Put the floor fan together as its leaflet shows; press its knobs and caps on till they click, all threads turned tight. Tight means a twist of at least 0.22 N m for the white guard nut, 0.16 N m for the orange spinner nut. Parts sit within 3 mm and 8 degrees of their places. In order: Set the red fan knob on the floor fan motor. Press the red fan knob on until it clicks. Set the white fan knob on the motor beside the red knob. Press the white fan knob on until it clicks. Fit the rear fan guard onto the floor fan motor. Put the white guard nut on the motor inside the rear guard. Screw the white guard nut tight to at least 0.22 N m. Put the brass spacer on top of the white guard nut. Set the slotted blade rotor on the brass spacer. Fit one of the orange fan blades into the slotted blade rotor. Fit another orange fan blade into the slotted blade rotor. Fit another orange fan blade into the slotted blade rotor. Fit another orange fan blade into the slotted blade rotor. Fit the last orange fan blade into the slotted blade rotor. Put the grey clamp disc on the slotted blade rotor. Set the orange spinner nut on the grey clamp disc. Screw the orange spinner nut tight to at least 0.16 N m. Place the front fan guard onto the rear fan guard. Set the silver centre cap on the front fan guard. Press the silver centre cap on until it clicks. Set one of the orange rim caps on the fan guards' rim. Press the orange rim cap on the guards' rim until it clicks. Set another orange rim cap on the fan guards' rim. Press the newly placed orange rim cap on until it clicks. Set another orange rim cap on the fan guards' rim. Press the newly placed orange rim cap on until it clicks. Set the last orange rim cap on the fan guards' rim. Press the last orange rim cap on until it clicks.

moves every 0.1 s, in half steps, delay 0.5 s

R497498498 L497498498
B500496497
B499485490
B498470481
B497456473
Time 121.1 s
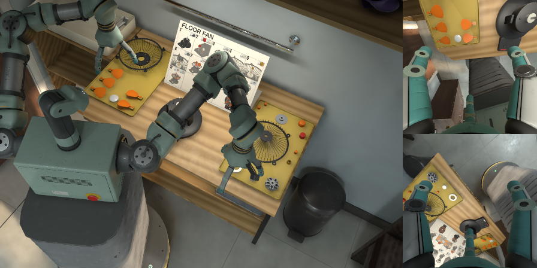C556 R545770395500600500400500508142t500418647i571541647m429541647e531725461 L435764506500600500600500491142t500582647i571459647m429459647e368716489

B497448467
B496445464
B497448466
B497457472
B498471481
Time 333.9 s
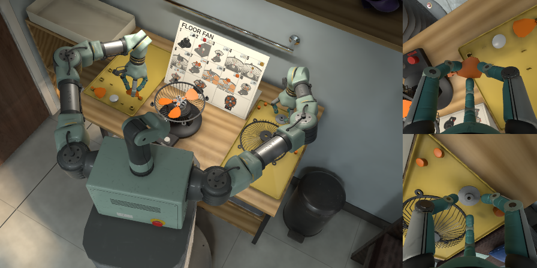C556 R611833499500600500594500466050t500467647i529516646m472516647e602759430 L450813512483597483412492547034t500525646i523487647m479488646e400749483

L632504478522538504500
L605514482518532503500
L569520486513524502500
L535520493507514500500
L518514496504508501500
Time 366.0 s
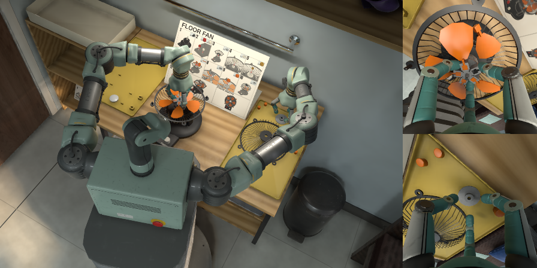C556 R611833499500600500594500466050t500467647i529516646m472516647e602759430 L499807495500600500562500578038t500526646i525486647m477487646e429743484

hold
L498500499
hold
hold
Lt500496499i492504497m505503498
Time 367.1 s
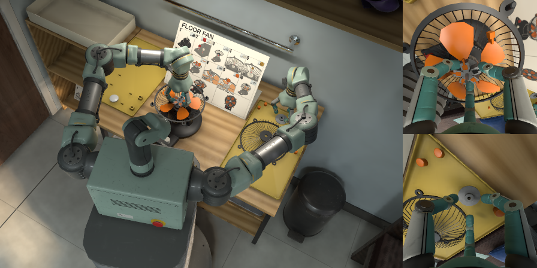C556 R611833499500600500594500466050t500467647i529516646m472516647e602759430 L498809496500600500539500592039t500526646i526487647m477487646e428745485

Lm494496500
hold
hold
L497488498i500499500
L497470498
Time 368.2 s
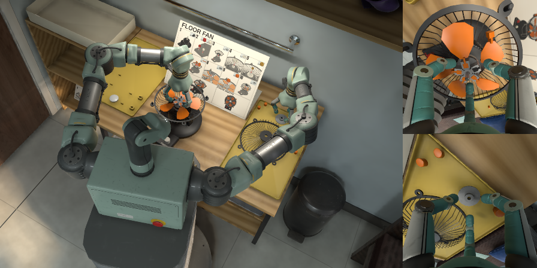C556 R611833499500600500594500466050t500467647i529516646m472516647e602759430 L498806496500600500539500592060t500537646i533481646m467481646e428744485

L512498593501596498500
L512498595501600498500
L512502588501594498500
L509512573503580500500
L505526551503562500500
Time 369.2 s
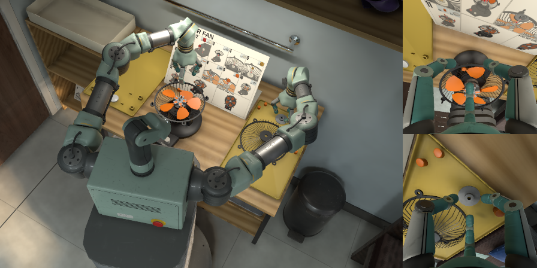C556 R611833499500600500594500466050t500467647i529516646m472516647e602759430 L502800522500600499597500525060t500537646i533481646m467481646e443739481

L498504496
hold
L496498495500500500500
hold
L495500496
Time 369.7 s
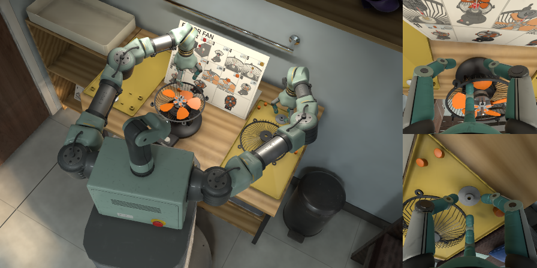C556 R611833499500600500594500466050t500467647i529516646m472516647e602759430 L503809525500600500600500509060t500537646i533481646m467481646e446746482

L497502498
L495506496
L496508495
L496510495
L496508495
L495506494
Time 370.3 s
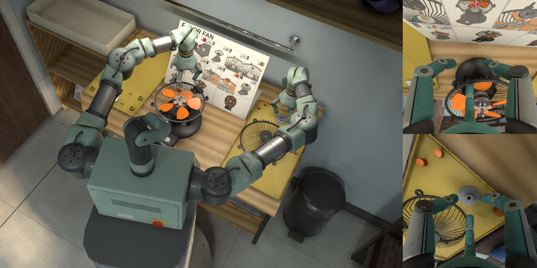C556 R611833499500600500594500466050t500467647i529516646m472516647e602759430 L503810525500600500600500509060t500537646i533481646m467481646e446746482

L494502491
L494500488m501501501
L492498487
L492496487
L494496488
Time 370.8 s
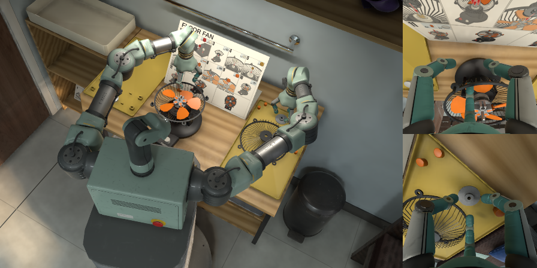C556 R611833499500600500594500466050t500467647i529516646m472516647e602759430 L502812525500600500600500509060t500537646i533481646m467481646e446748482

L494498488
L494498488
L494498488
L496498492
hold
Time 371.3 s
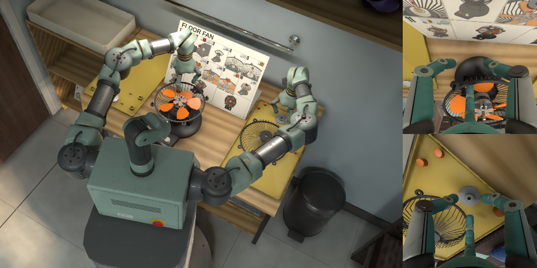C556 R611833499500600500594500466050t500467647i529516646m472516647e602759430 L502813523500600500600500509059t500537646i533481646m468481647e443747483

hold
L498490499t500494500i495503500m507504499
L500478500t500489500i490506500m511506499
L500464500t500489500i490506500m511506499
L497454498t500489500i490506500m510506500
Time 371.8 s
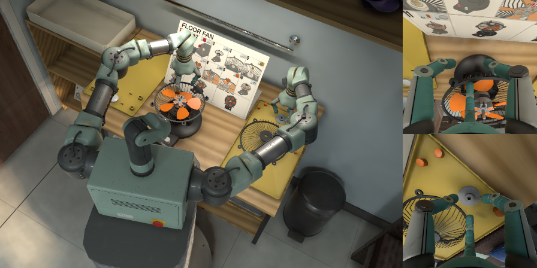C556 R611833499500600500594500466050t500467647i529516646m472516647e602759430 L501813521500600500600500509059t500537646i533481646m468481647e441747483

L494450495t500489500i490506500m509505500
L491450491500496503500t500499500i498501500m502501500
L489462482499480509500t500495498i492505497m508504497
L484476474497462515500t500498500i498501500m501501500
L480488466496452519500t500494499i494504498m506504498
L479492465497448520500t500492497i490505495m510506495
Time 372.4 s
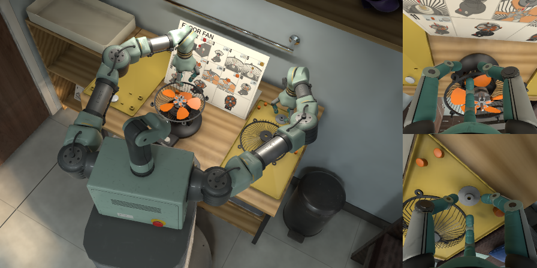C556 R611833499500600500594500466050t500467647i529516646m472516647e602759430 L501807522500600500600500509032t500523646i521488646m480489646e442744482

L478494462499450522500t500501501i501499501m499499501
L477498464502450521500t500498499i497502499m503501499
L481502469501458518500t500503503i504498504m495497504
L485508477502470514500t500498499i498501499m502501499
L491512486500484507500t500502502i503498502m497498502
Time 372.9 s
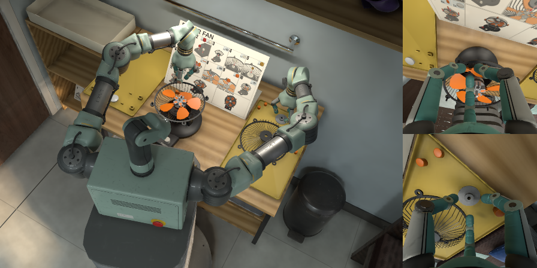C556 R611833499500600500594500466050t500467647i529516646m472516647e602759430 L499801517492600497595509530016t500516645i514492645m487493645e443738481

L494516491t500501501e504522505
L495518496500498500500
L495518496
hold
Lm499500500
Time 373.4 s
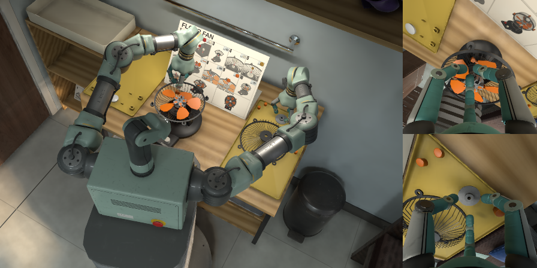C556 R611833499500600500594500466050t500467647i529516646m472516647e602759430 L495801511479598494579520558012t500515645i512493645m489493645e445736479

hold
hold
hold
hold
hold
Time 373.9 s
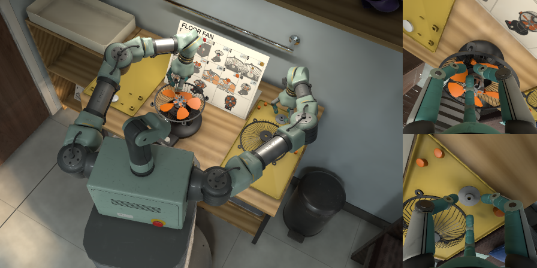C556 R611833499500600500594500466050t500467647i529516646m472516647e602759430 L494805511479598493578521559017t500516647i514492646m486492646e445739481

hold
L497500498500498497500
L497506498500496497500
L496510499499492494500
L498512499498492493500
L497510500499490492500
L497510498498492493500
L496510499499492494500
L497510498499496494500
L497512498
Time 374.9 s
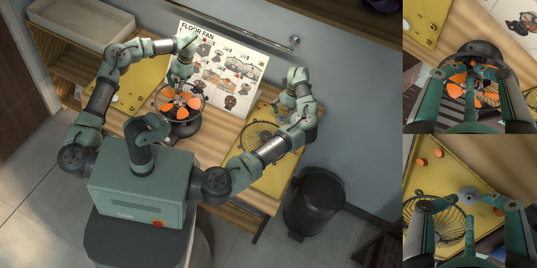C556 R611833499500600500594500466050t500467647i529516646m472516647e602759430 L494807511481598492576520562017t500516647i514492646m486492646e444740481

L497512498
L497512498500498500500
L497510498
L497510498
L497508498
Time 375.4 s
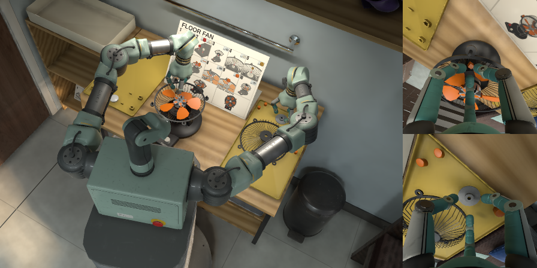C556 R611833499500600500594500466050t500467647i529516646m472516647e602759430 L495809511487599490574517565017t500516647i514492646m486492646e441743483

L497506498
L497504498
L497504498
Lt500501500
L497498498
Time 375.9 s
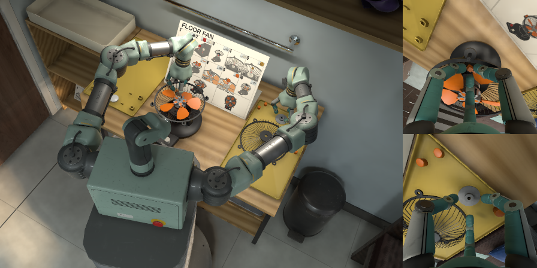C556 R611833499500600500594500466050t500467647i529516646m472516647e602759430 L494812511487599490573517566017t500516647i514492646m486492646e440745483

hold
hold
Lt500502500
Lt500502501
Lt500503501
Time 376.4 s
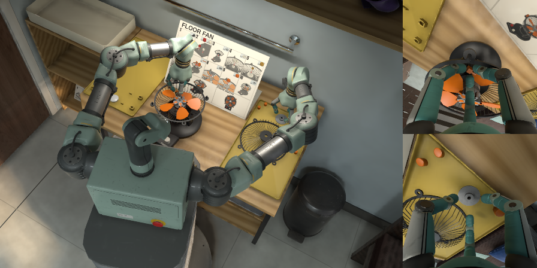C556 R611833499500600500594500466050t500467647i529516646m472516647e602759430 L495813511487599490573516566016t500515646i514492646m486492646e440746483

Lm500500501
hold
L497500498
hold
L497502498m500500499
hold
L497502498
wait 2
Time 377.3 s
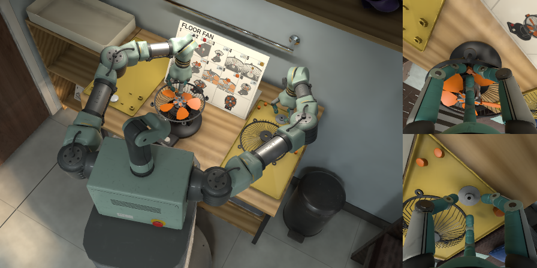C556 R611833499500600500594500466050t500467647i529516646m472516647e602759430 L494813511487599490573516566017t500517646i514492646m486492647e440746483

Lt500496500i496502500m503502500
L497502498497502500500
Lt500495500i496503500
Lt500495500i496503500m499499500
Lt500501500i498501500
Lt500498498i496502497m504503498
Lt500497497i495503496m508505496
Lt500497499i497502498m505503498
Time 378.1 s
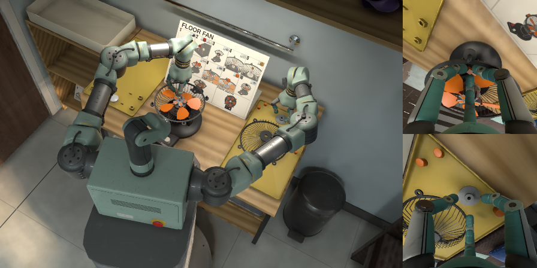C556 R611833499500600500594500466050t500467647i529516646m472516647e602759430 L494814511487599490574517565011t500513646i511493647m488493646e440746483

Lt500497499
Li496502498m504502498
Li495502498m505503498
Lt500496498
hold
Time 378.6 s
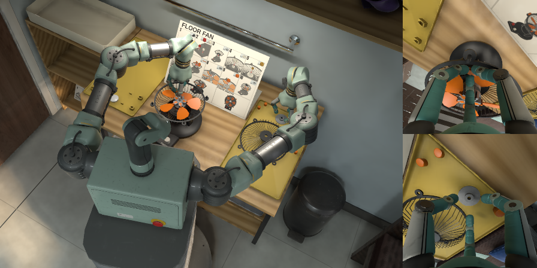C556 R611833499500600500594500466050t500467647i529516646m472516647e602759430 L494814511487599489574517565008t500512646i509495646m489494646e440746483

hold
L497494498503498500500
L497490498503496500500
L497486498502494501500
L497486498
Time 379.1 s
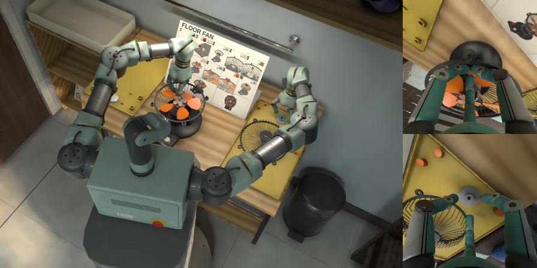C556 R611833499500600500594500466050t500467647i529516646m472516647e602759430 L494814511487599489574517565008t500512646i509495646m489493646e440746483

L498490496500496500500
hold
hold
hold
hold
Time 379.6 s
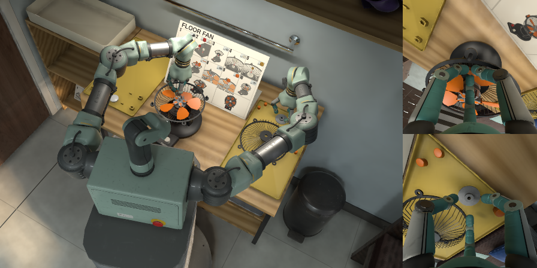C556 R611833499500600500594500466050t500467647i529516646m472516647e602759430 L494812511487599490572517567008t500511646i509495646m489493646e440746483

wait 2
L500492500502494501500i495502497m507504496
L500486503502488501500
L500478503502486501500
L499474502502488501500
L499470502502492501500
L499466502
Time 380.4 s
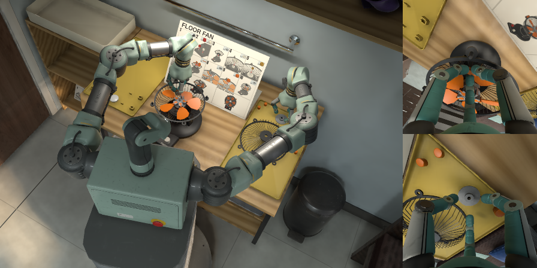C556 R611833499500600500594500466050t500467647i529516646m472516647e602759430 L494812510487599490572517568008t500511646i509495646m489493646e440745483

L498460503500496500500
L493452502500496500500
L480454507501490498500
L466460512501484498500
L444476523502474497500
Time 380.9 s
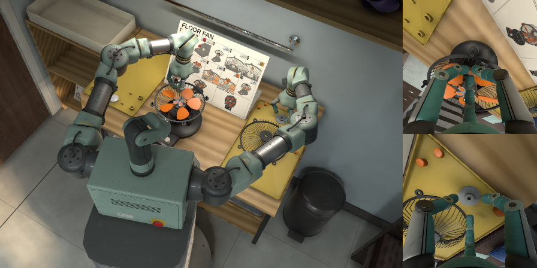C556 R611833499500600500594500466050t500467647i529516646m472516647e602759430 L495808511487599490566517574007t500512646i509495646m489493646e441743482

L427488529501466496500
L414498534501462496500
L412500532500460497500
L414502534500460497500
L415500532500458497500
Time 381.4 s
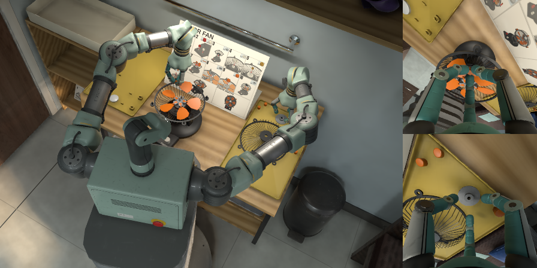C556 R611833499500600500594500466050t500467647i529516646m472516647e602759430 L493799513488599490561516577007t500512646i509495646m489493646e440737481

L414504534498458496500
L414508534498458496500
L416518533497460498500
L419526533497460498500
L424538529495460496500
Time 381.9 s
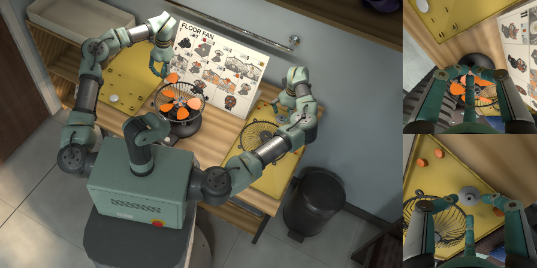C556 R611833500500600500594500466050t500467647i529516646m472516647e602759430 L476798521493599487538514591007t500512646i509495646m489493646e425738483

L428546527496462495500
L432556525495464494500
L436558523495466494500
L439564522494464495500
L443564520494466495500i496501498
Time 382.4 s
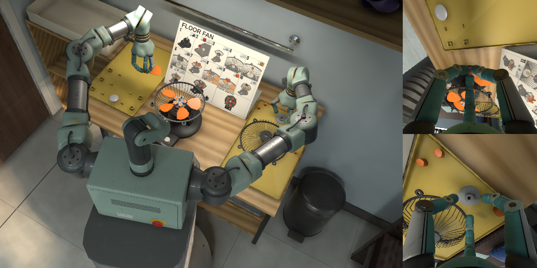C556 R611833499500600500594500466050t500467647i529516646m472516647e602759430 L458801528500599484508516598007t500512646i509495646m489493646e411741484

L453566517495472496500
L465564511495480496500
L479562505
L488560499
L497554498
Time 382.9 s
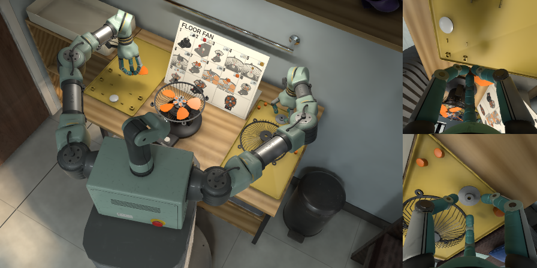C556 R611833499500600500594500466050t500467647i529516646m472516647e602759430 L444813535509598481481520596007t500512646i509495646m489493646e403751484

L498546496t501496498i495502498m507505496
L500530497t501495498
L498520496t501495498m508505496
Lt501495498
Li494502497
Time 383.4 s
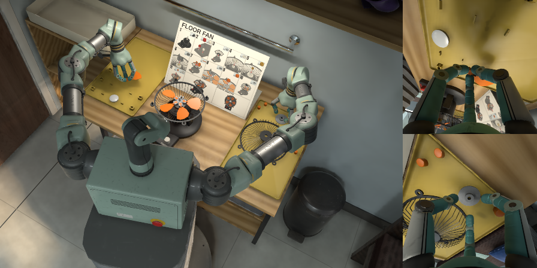C556 R611833499500600500594500466050t500467647i529516646m472516647e602759430 L437828538514597479468524592007t500511646i509495646m489493646e401761484

Lt501495498m508506495
Lt501495498i494503497
Lt501495497m509506495
Lt501495497
Lt501494497
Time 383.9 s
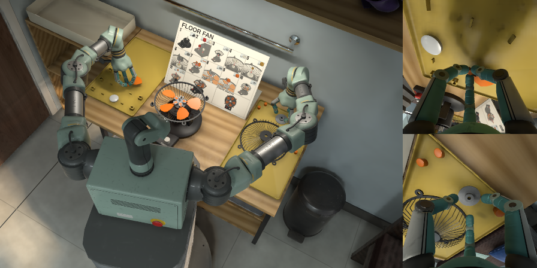C556 R611833499500600500594500466050t500467647i529516646m472516647e602759430 L437835538514597479468524592007t500511646i509495646m489493646e402766485

Lt501494498i493503497
Lt501494498
L499498494t501494497m509506494
L500498493
hold
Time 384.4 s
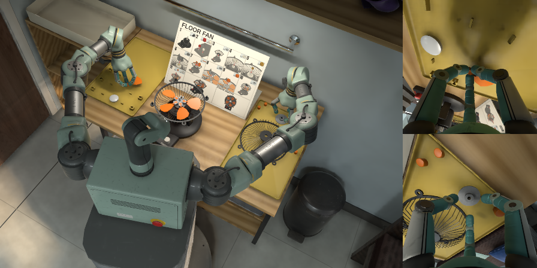C556 R611833499500600500594500466050t500467647i529516646m472516647e602759430 L437835538514597480468524592007t500511646i509495646m489493646e402766485

L499496494500498500500
hold
hold
L500498497
hold
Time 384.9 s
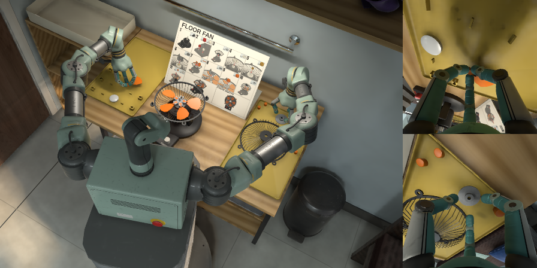C556 R611833499500600500594500466050t500467647i529516646m472516647e602759430 L437835538514597480468524592007t500511646i509495646m489493646e402766484

hold
hold
hold
L498500496
L498504496503500502500
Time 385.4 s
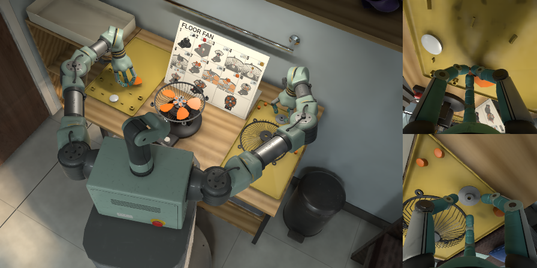C556 R611833499500600500594500466050t500467647i529516646m472516647e602759430 L437835537514597480467524591007t500511646i509495646m489493645e402765484

L499508494502500504500
L498510493504500505500
L498512493504500505500
L498512493504500505500
L498510496t501494497i492502496m509506495
L498506496500500503500
L500504497
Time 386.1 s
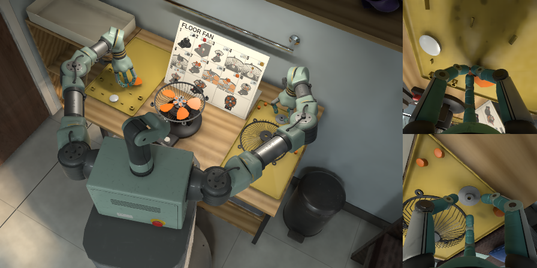C556 R611833499500600500594500466050t500467647i529516646m472516647e602759430 L437837537513597481467523592007t500511646i509495646m489493645e402766484

L498504496
L498504496
hold
L500496497
hold
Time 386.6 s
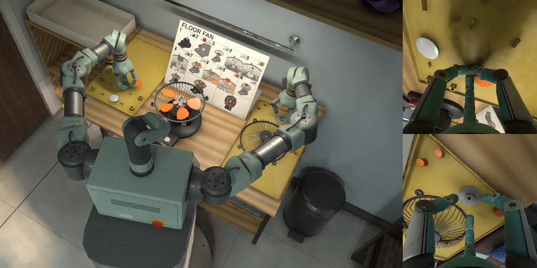C556 R611833499500600500594500466050t500467647i529516646m472516647e602759430 L437839537510598482466520592007t500511646i509495646m489493646e401767484

hold
hold
L498498496
hold
Lt501497499i496502498m505504498
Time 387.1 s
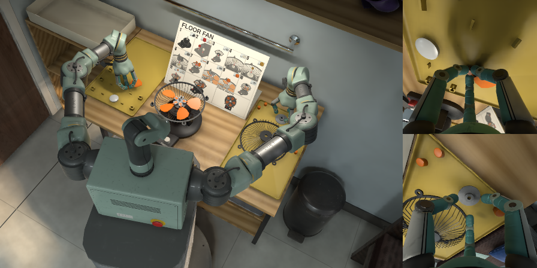C556 R611833499500600500594500466050t500467647i529516646m472516647e602759430 L437839537509598482466520592007t500511646i509495646m489493646e402767484

Lt500499500i499500500m501500500
Lt500502500i501499500m499499500
Lt500503500i502498500m498499500
Lt500504499i503498499m497499499
Lt500506500i506496500m495498500
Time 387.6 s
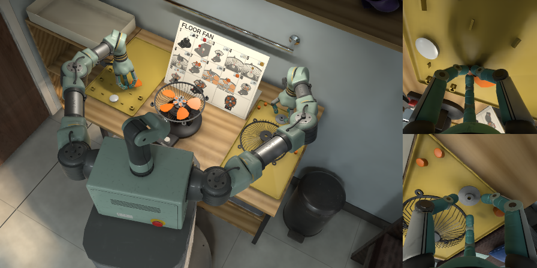C556 R611833499500600500594500466050t500467647i529516646m472516647e602759430 L437839537509598482466520592007t500511646i509494646m489493646e402767484

Li506497500
Lt500504501
hold
Lt500502501
L498492496t500502501
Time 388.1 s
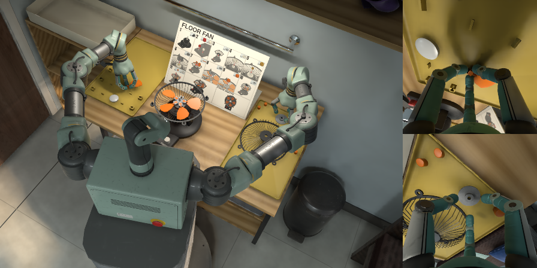C556 R611833499500600500594500466050t500467647i529516646m472516647e602759430 L437840537509598482466520592013t500514645i512493646m487492646e402767484

L498484496t500503501
L500476497500502500500t500511500i508496500m492496500
L501474498503508500500t500511500i510495500m490495500
L506474502506530499500
L512474507511564498500
L522474511514594501500
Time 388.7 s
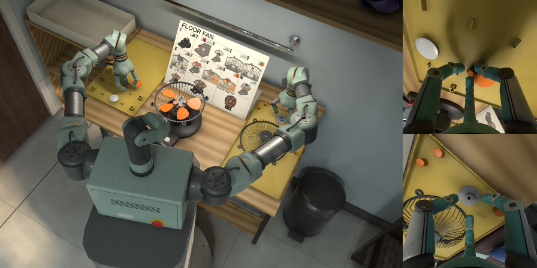C556 R611833499500600500594500466050t500467647i529516646m472516647e602759430 L437839537509598482466520592023t500519646i517490646m483490646e402767484

L528478516513616502500
L530484517512624504500
L530492517508628506500
L525498513507618507500
L520500510504598508500
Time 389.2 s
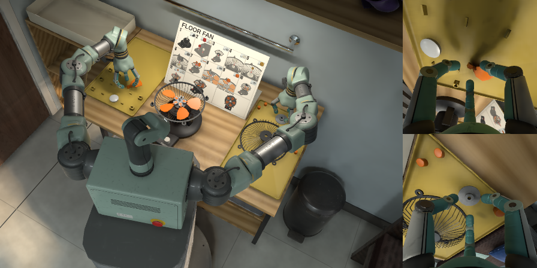C556 R611833499500600500594500466050t500467647i529516646m472516647e602759430 L438835538507598484482517597045t500531647i526485646m474485646e402763485

L512500507501568506500
hold
hold
L496498495500502500500
L496498495
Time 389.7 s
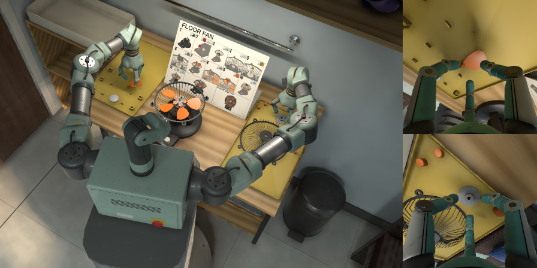C556 R611833499500600500594500466050t500467647i529516646m472516647e602759430 L444832542493599492565511575046t500531647i527485646m473485646e413759486

hold
hold
hold
hold
hold
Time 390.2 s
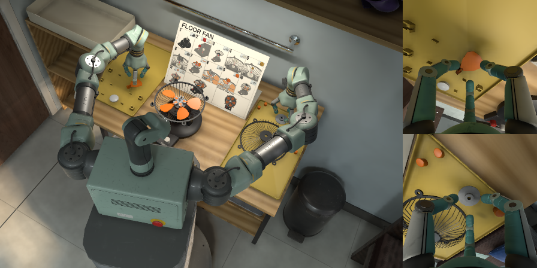C556 R611833499500600500594500466050t500467647i529516646m472516647e602759430 L446832544488599495584513552046t500531647i527485646m473485646e417759486

L498500496
L498504496
L498510496
L498512496
L498512496
L498510496
L498510496
L498512496
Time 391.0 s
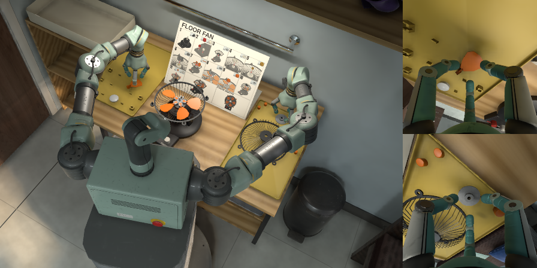C556 R611833499500600500594500466050t500467647i529516646m472516647e602759430 L446833544488599495584513552046t500531647i527485646m473485646e417759486

L498512496500502500500
L496512495
L496510495
L496508495
L498506496
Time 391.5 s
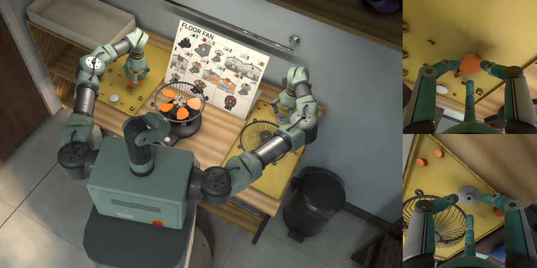C556 R611833499500600500594500466050t500467647i529516646m472516647e602759430 L446836543488599495584513552046t500531647i527485646m473485646e417761487

L498504496
L498504496
L498504496
L498498496
hold
